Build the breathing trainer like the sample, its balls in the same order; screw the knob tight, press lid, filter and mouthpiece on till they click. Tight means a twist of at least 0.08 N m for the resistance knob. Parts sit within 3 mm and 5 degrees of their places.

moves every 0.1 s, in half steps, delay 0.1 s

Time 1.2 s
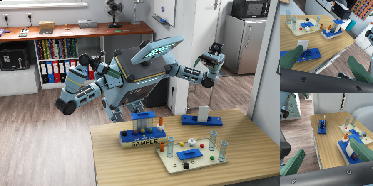C527 R471663631590542493503475403110e390710622 L601669672445542428417484553110e631718740

hold
R500494500 L500494500e503492510
R499482502e497482503 L499482502e504472524
R497468503e495468505 L499466504e503454532
R499454502e492456508 L499454502e503440532
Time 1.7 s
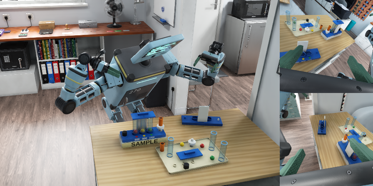C527 R471660631590542493503475403110e389708623 L601666672445542428417484553110e631715742

R501446502e489444511 L498446501e502436524
R500450500500500500500e491448511 L500450500e501442518
R499456498e494456508 L502456499e498448515
R501458498e495460505 L501460498e498452515
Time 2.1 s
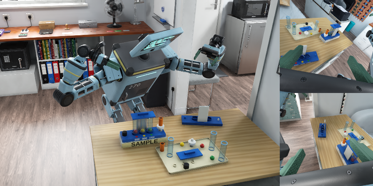C527 R471649632591542493503475403110e387696625 L601655672445542428417484553110e631702747

R502458499e495458505 L500458500e497452513
R500456500e495454505 L500456500e499450513
R500462500e495458505 L501460498e499454513
R501472498e499472502 L501474498e498462515
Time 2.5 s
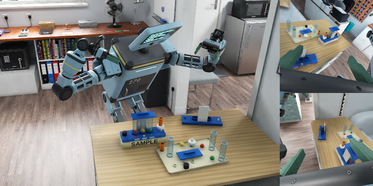C527 R471640631591542493503475403110e386686626 L601646672445542428417484553110e631691750

Re504490499 L501490498e498478517
hold
L500502500
hold
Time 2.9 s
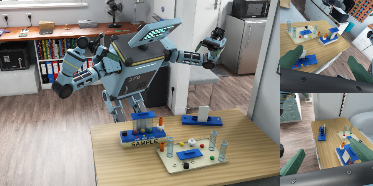C527 R471638631591542493503475403110e386683626 L601644672445542428417484553110e631685753

hold
hold
B501498498
B502493493
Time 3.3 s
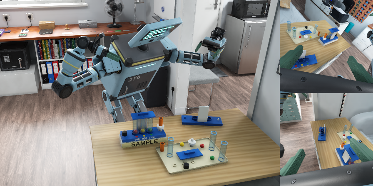C527 R471637631591542492503475403110e386683626 L601643672445542428417484553110e631685753

B503487487
B504482482
B505478477
B506473473
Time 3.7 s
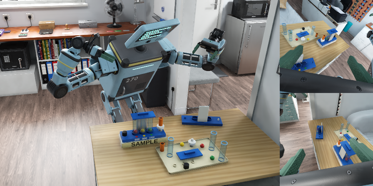C527 R461637626590542488498475403110e375683626 L593643660442542431420484558110e626685740

B506470469
B507467467
B507465465
B508464463
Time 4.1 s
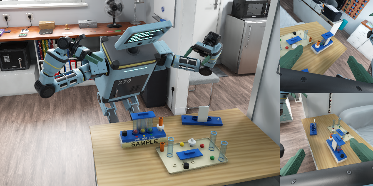C527 R440637619588542479489475404110e355683627 L574643639435542437426484565110e616685715

R500500500 B508464462
B508464463
B507465465
B507467467
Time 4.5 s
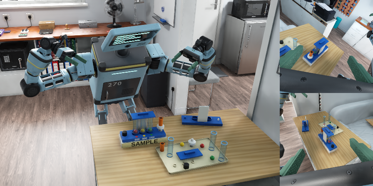C527 R418638614586542470479475405110e337683630 L554643621429542444433484572110e605685695

B506470469
B505474473
B505478477
B504482482
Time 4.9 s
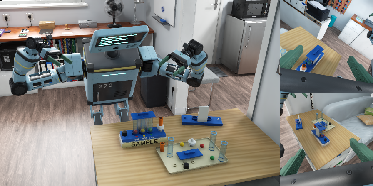C527 R397638611583542462470475408110e315683636 L533643605424542451440484579110e589685671

B503487487
B502493492
hold
hold
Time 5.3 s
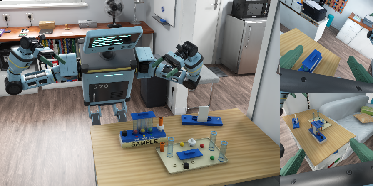C527 R391638611581542460467475409110e310683638 L527643600423542453443484580110e584685665

hold
hold
hold
hold
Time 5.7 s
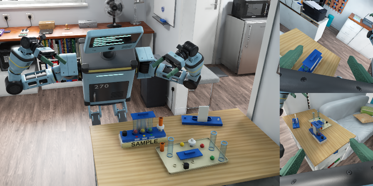C527 R391637611581542460467475409110e310683638 L527643601423542453442484580110e585685665

hold
L509526489503492497460
L520556476507484494460
L530580465510476491460
L535596460511470489460
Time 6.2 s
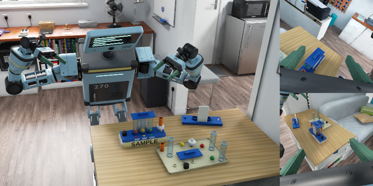C527 R391637611581542460467475409110e310683638 L529649598426545450437483576092e585687668

L538602457511468487460
L538602457511468487470
L538602457513466486500
L538602458513466488500
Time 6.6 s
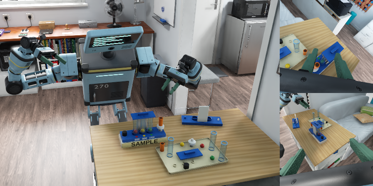C527 R391637611581542460467475409110e310683638 L537671589444556439420484558034e587692676

L540602458513466488500
L538602458513466486500
L538600458511466487500
L539600460511466487500
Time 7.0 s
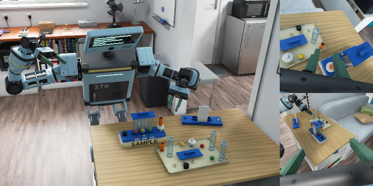C527 R391637611581542460467475409110e310683638 L547696578469568433406488531033e586697678

L539600460513468486500
L538598463513468486500
L536590465511470489500
L530578471510474491500
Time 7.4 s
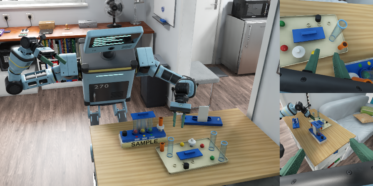C527 R391637611581542460467475409110e310683638 L556718570492576435400495507033e582703673

L521556480506482492500
L513534488503488495500
L507516494501494498500
hold
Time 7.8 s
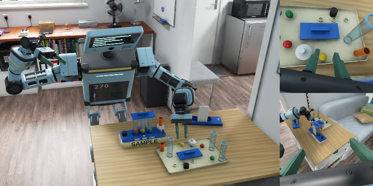C527 R391637611581542460467475409110e310683638 L560729566503579438400500494033e580707670

hold
hold
L501514498
L505530495
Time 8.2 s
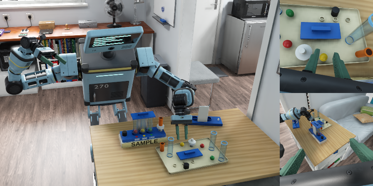C527 R391637611581542460467475409110e310683638 L560729566504579438400500494033e580707670

L503536495
L501530498498500501500
L500526500
L501518502
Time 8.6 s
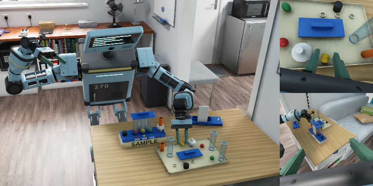C527 R391637611581542460467475409110e310683638 L560736565503578438400500494033e579709671

L500508500
hold
hold
L500500500500500500485
hold
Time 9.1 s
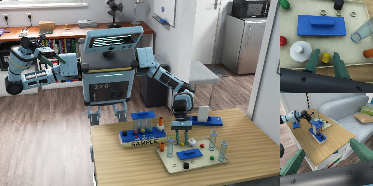C527 R391637611581542460467475409110e310683638 L561738565503578438400500494033e579710672

hold
hold
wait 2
L500492500
L499484502
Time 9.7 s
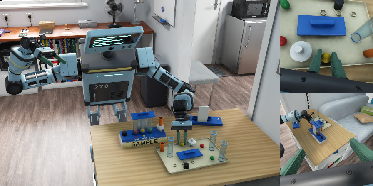C527 R391637611581542460467475409110e310683638 L561738565503578438400500494023e579710672

L493474519
L485466537502500499500
L476468565
L466472588
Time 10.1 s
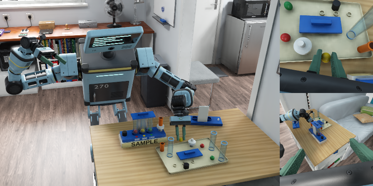C527 R391637611581542460467475409110e310683638 L558732571504579438400500494023e580708674

L467476600502500501500
L472478603504500501500
L485482606
L502486605504500501500
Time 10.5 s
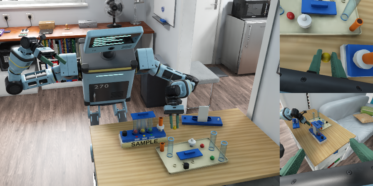C527 R391637611581542460467475409110e310683638 L551726595504580440400500494023e588698693

L516492597
L522496583
L526498574504502501500
L538496573e480340572
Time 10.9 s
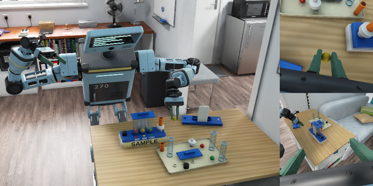C527 R391637611581542460467475409110e310683638 L555725612503581441400500494023e592678709

L551498573e463356570
L571494570502500501500e449370566
L585494562504500501500e446386546
L593490543504500501500e454410521
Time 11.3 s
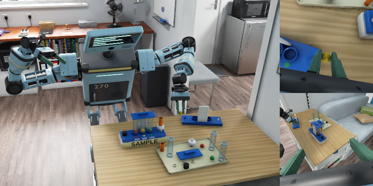C527 R391638611581542460467475409110e310683637 L567724628503582443400500495023e585646723

L597486528e468446513
L593486516502500499500e488488516
L587486508502500499500e501518520
L567490503e508528514
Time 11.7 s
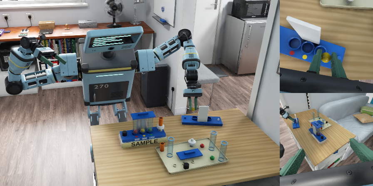C527 R391637611581542460467475409110e310683637 L590721633503583444400500494023e578636729

L544494501
L523496500
hold
hold
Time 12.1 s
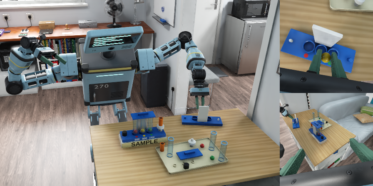C527 R391637611581542460467475409110e310683638 L596720634503583445400500494023e579639730

L501502496
L512514482
L521528470
L517540472
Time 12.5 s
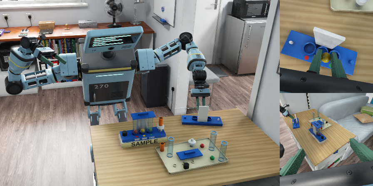C527 R391637611581542460467475409110e310683638 L598722631503583445400500494023e580640729

L509544487
L501538498
L498530501500500500510
L500516500
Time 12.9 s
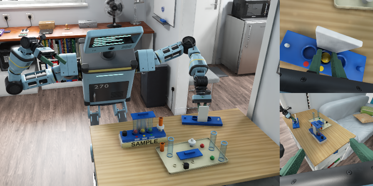C527 R391637611581542460467475409110e310683638 L600731628503583445400500494031e585646724

hold
hold
hold
hold
L500476515
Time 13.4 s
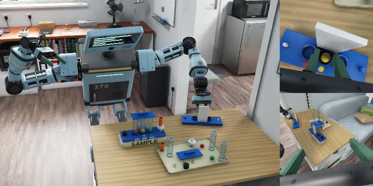C527 R391637611581542460467475409110e310683638 L600732628503583445400500494033e585647723

L498450530500500500510
L496424538500498500500
L495410536500494500500
L494402516500488500500
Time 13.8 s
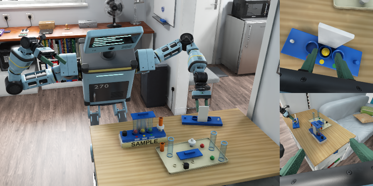C527 R391637611581542460467475409110e310683638 L599720635504583445400500493043e577637732

L492404486499484498500e472458510
L492424448499476498500e487454468
L491452420498472499500e501450427
L489482406498470499500e517472410
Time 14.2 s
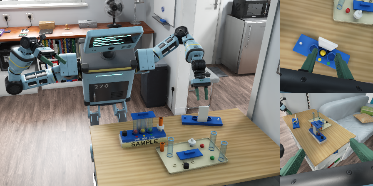C527 R391637611581542460467475409110e310683638 L598702631511583445402501481043e573629731

L488504404498470499500e526496406
L490522409496470499500e523500401
L492532415496472499500e512496393
L492538415495474497500e512508393
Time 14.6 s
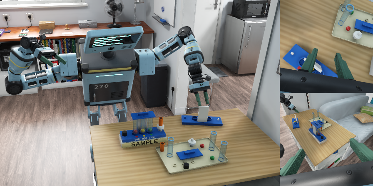C527 R391637611581542460467475409110e310683638 L595702611524582448408501460043e578626710

L490544416495474497500
L492548415496472499500
L490552411496472499500
L490552409495472497500e485538382
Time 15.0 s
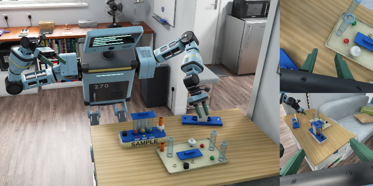C527 R391637611581542460467475409110e310683637 L593712592534581452418501443043e579628685

L488550410497472497500e489562391
L490548416498472499500e488570404
L492542425496476499500e486568419
L494534439498482499500e485558436
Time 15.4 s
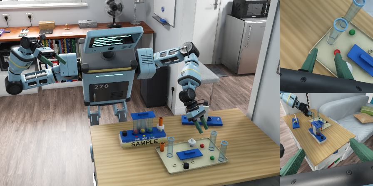C527 R391637611581542460467475409110e310683638 L590723573545580459432501427043e576639661

L495524458498488499500e489542459
L498512476498492499500e496530478
L502504491
L502502499
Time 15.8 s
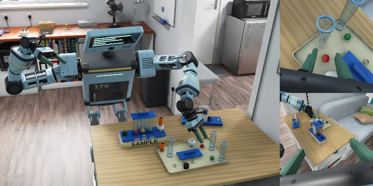C527 R391637611581542460467475409110e310683637 L589728563549579463440500420043e573649651

hold
hold
L498514499e503516497
L497530497501500502500e507532496
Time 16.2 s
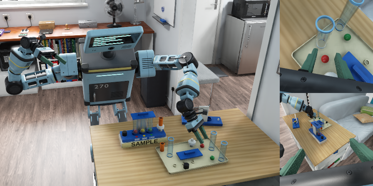C527 R391637611581542460467475409110e310683637 L589729563550578463440500420043e574650651

L499538498e504532493
L499532498e500520494
L498526499
L498516499
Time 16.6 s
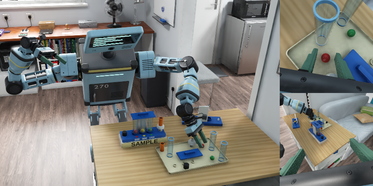C527 R391637611581542460467475409110e310683638 L588736562549579463440499420043e574655649

L500510500
hold
hold
L498500501500500500475
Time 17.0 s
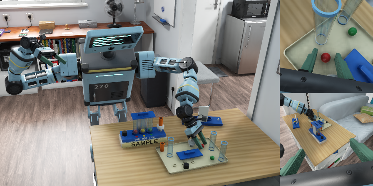C527 R391637611581542460467475409110e310683637 L588738562549579463440499420043e574657649

hold
L500500500
hold
hold
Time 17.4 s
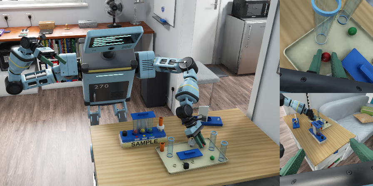C527 R391637611581542460467475409110e310683637 L588738562549579463440499420023e574656649

hold
L500492500
L501482504
L504468515500504500500
L509456533500510500500
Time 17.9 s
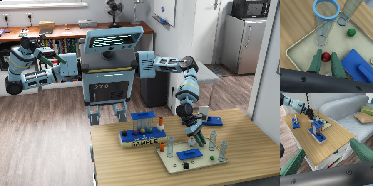C527 R391637611581542460467475409110e310683637 L588734564549579462439499421023e575654651

L518448559502516501500
L524446582502520501500
L527444590502524501500
L527444592502526501500
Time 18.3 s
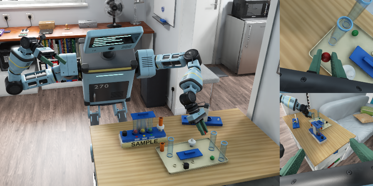C527 R391637611581542460468475409110e310683637 L592724577543579457430500429023e583650666

L525446591503524503500e539536637
L525446591505524503500
L527446590504524501500
L527446590502524501500
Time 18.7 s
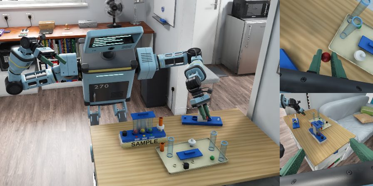C527 R391637611582542460467475409110e310683637 L598711597534581452418500443023e591656696

L525448591502524501500
L525448593502526501500
L528462596504530501500e475606554
L526484595505532503500
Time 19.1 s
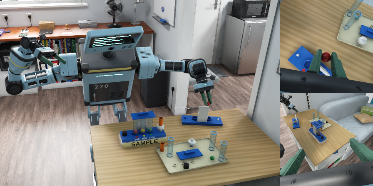C527 R391637611581542460467475409110e310683637 L603700617523581446408500460023e590683717

L521526579505534503500
L515566556504536501500
L508586531504530501500
L501582512502522501500
